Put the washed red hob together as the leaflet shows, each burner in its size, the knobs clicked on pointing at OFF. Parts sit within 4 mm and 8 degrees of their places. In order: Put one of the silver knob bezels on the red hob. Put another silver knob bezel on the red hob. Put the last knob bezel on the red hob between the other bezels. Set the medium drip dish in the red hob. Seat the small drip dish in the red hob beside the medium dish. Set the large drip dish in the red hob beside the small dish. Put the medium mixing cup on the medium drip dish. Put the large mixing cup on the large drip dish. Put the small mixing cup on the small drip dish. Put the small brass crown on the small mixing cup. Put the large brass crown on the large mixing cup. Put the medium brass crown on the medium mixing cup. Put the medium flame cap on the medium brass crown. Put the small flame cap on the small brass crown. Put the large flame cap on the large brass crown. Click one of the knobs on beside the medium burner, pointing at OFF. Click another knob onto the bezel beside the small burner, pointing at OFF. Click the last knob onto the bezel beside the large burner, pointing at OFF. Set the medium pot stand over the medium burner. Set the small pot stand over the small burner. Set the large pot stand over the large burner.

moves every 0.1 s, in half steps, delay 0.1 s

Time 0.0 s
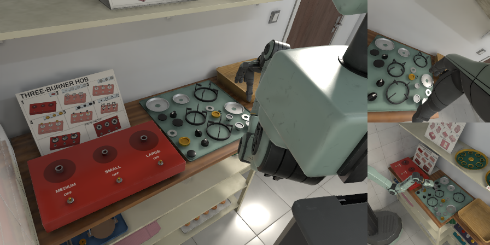C540 R577645489500600500483500599115t519487648i527625649m505626650r484626645e571646399

hold
Rm500498500
Ri497500500m500477498r500488501
Ri495500500m501448482r500451492
Ri493500499m502435455r502430465
Rm502453449r503439438
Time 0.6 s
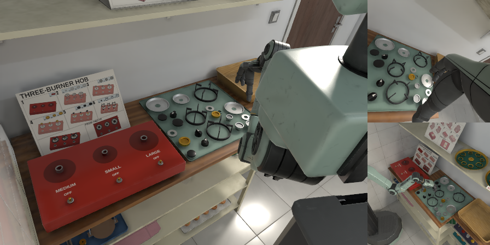C540 R577645489500600500483500599099t519487648i524624649m506586640r483593643e571646399

Rm502479464r504471444
hold
Rm501498492
Rm500500494
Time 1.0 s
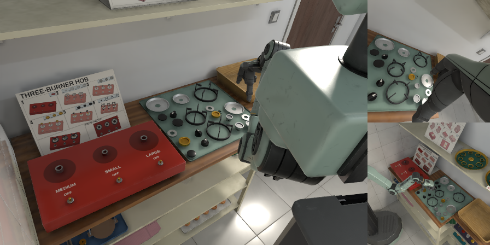C540 R577645489500600500483500599080t520487647i520621650m508552595r487548581e571646399

B500500498
B500500493
B500500487
B500500480
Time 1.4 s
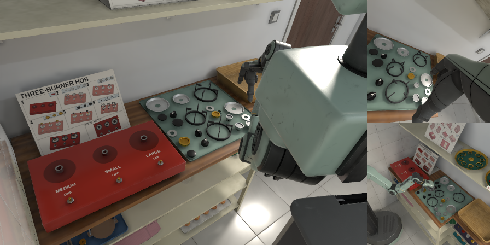C540 R579645488500600500484500599080t520487647i520621650m508553590r487548580e572646399

R502500500 B500500473
B500500467
R502500500 B500500462
B500500457
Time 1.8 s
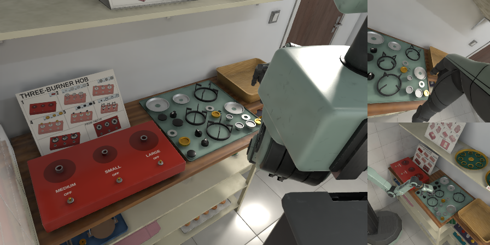C540 R595645486500600500493500600080t520487647i520621650m508553590r487548580e578646398

R502498498 B500500451
B500500447
R502500500 B500500444
B500500440
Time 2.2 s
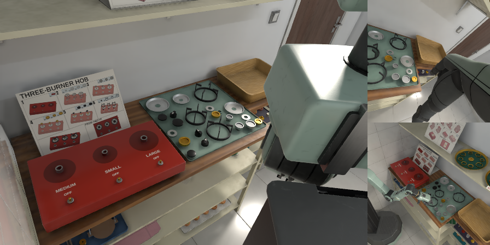C540 R622645477500600500509500600080t520487647i520621650m508553590r487548580e591646393

B500500437
B500500435
B500500434
B500500434
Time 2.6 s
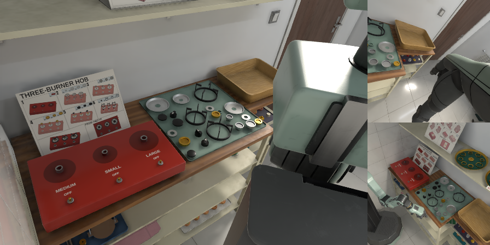C540 R653645461500600500528500596080t520487647i520621650m508553590r487548580e606646385

R500500498 B500500434
B500500434
B500500434
B500500437
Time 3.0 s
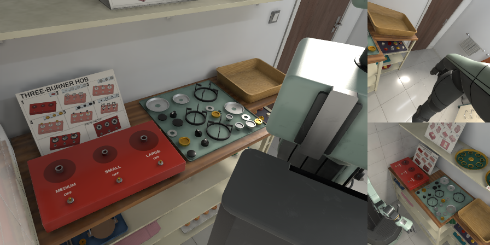C540 R682645438500600500547500588080t520487647i520621650m508553590r487548580e621646373

B500500440
B500500442
B500500446
B500500450
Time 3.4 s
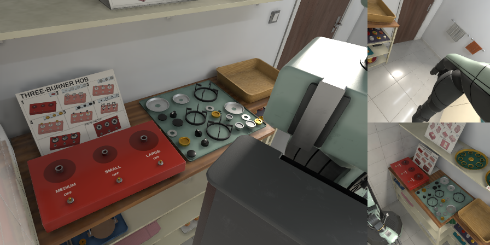C540 R704645412500600500563500578080t520487647i520621650m508553590r487548580e631646359

R498498502 B500500455
B500500460
B500500466
B500500472
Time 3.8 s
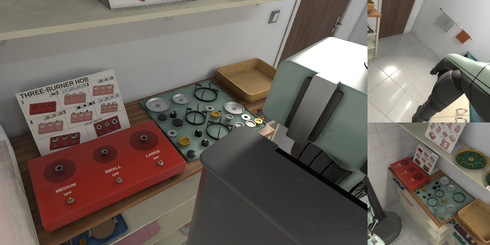C540 R716645391500600500573500569080t520487647i520621650m508553590r487548580e637646348

B500500478
R500500502 B500500484
R498500504 B500500491
B501500498
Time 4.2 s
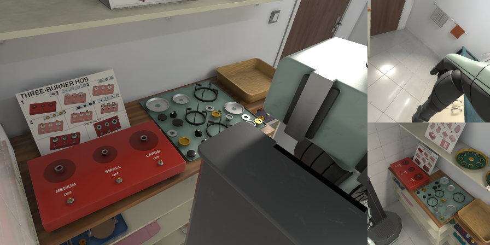C540 R720645381500600500577500564080t520487647i520621650m508553590r487548580e640646342

B504500506
B509500515
R502502502 B515500524
B521501531
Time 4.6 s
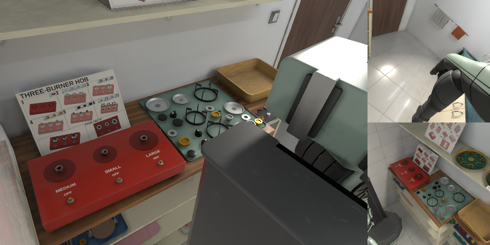C540 R720645387500600500575500566080t520487647i520621650m508553590r487548580e641646345

R502504506 B527501539
R500502506 B531501544
B535502550
B538502556
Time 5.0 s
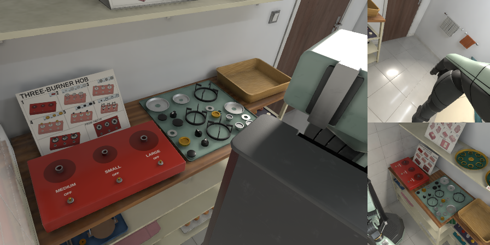C540 R719645417500600500566500575080t520487647i520621650m508553590r487548580e644646362

R498500502 B540502559
B542502562
R498500502 B544503564
B544503564
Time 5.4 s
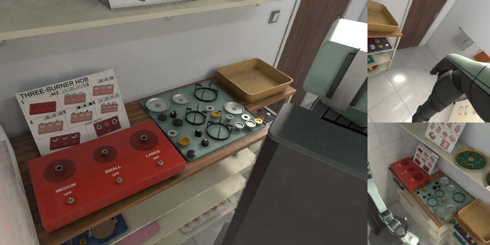C540 R709645458500600500551500586080t520487647i520621650m508553590r487548580e646646390

B543503562
B542503560
B540502557
B537502552
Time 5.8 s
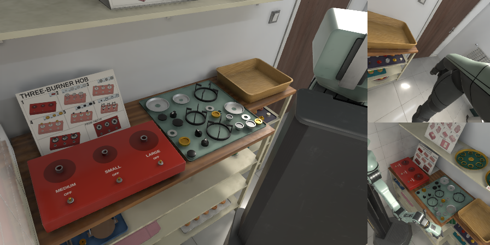C540 R690645500500600500533500594080t520487647i520621650m508553590r487548580e642646421

B533502548
B529502543
R500498496 B524501535
B519501526
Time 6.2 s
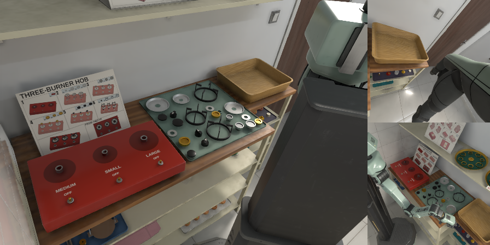C540 R672645527500600500519500598080t520487647i520621650m508553590r487548580e635646443

B513501519
R502498496 B508501511
R504498496 B503501506
B500501511
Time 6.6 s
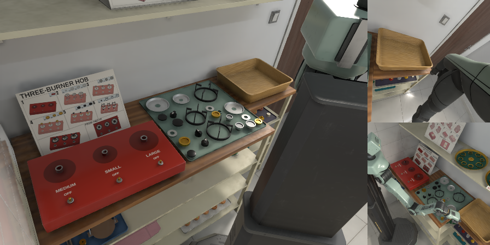C540 R665645536500600500514500599080t520487647i520621650m508553590r487548580e632646452

R500498498 B499501524
R496500500 B500501537
R492500504 B500501546
B500501552
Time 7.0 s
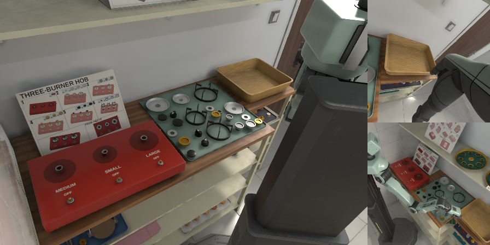C540 R652645541500600500506500600080t520487647i520621650m508553590r487548580e627646454

B500501556
B500501557
B499501554
B499501549
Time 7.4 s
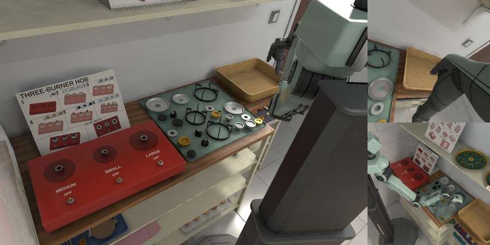C540 R622645549500600500489500599080t520487647i520621650m508553590r487548580e612646460

B500501541
B500501530
R502500500 B499501516
R506500498
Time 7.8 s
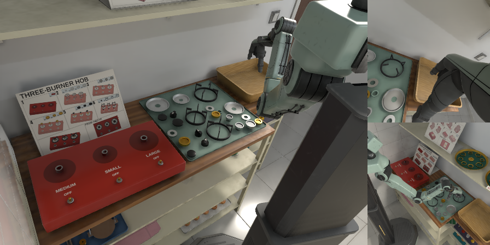C540 R601645552500600500478500597080t520487647i520621650m508553590r487548580e601646462

R506500498
hold
hold
hold
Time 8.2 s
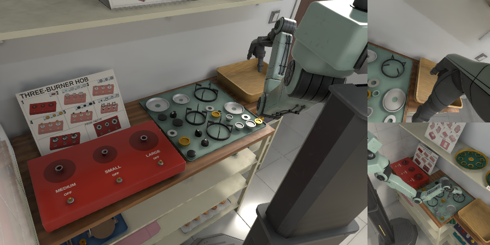C540 R602645551500600500477500597080t520487647i520621650m508553590r487548580e601646462

R500518494500506500500t500503501i500498500 B500500500
R503536488500512500500t500506501i500495500
R505554484500518500500t500509501i500492500
R505568482500524500500t500510501i500495499
